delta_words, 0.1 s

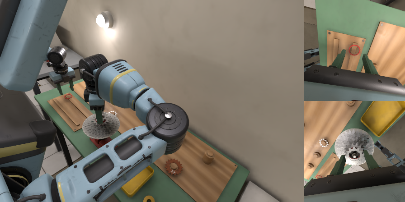R -155 482 495, 0 100 0, 17 0 -99, 56. L -418 600 789, 0 100 0, 69 0 72, 52. Base. Camera 652, 6 62 78, 100 -10 0

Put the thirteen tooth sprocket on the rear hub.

R right 0 close 13 L right 1 down 2 near 1 tipaway 0 B500500500
